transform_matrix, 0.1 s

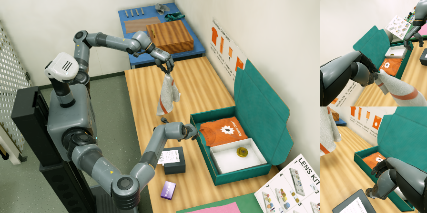R 553 -116 180, -11 25 -96, 93 36 -1, 45, tips 17 16 124, 26 77 125, 6 78 125, -15 78 121. L 551 208 365, 21 -15 -97, -78 57 -26, 0, tips 18 -43 121, 25 -58 125, 6 -58 124, -13 -53 121. Base. Camera 296 -936 1214, 13 71 -69, 97 -23 -6
right matrix: -0.348 0.931 -0.109 0.553 0.897 0.364 0.252 -0.116 0.274 -0.010 -0.962 0.180; gripper: 0.045; thumb: 0.017 0.016 0.124; index: 0.026 0.077 0.125; middle: 0.006 0.078 0.125; ring: -0.015 0.078 0.121
left matrix: -0.586 -0.784 0.207 0.551 -0.810 0.566 -0.153 0.208 0.003 -0.257 -0.966 0.365; gripper: 0.000; thumb: 0.018 -0.043 0.121; index: 0.025 -0.058 0.125; middle: 0.006 -0.058 0.124; ring: -0.013 -0.053 0.121
base: 0.000 0.000 0.000

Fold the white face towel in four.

right matrix: -0.307 0.943 -0.128 0.553 0.880 0.332 0.340 -0.102 0.363 -0.009 -0.932 0.179; index: 0.026 0.078 0.125; ring: -0.016 0.078 0.121
left matrix: -0.705 -0.687 0.175 0.551 -0.709 0.683 -0.176 0.209 0.001 -0.248 -0.969 0.368; thumb: 0.021 -0.066 0.109; index: 0.024 -0.041 0.117; middle: 0.006 -0.050 0.120; ring: -0.013 -0.052 0.121
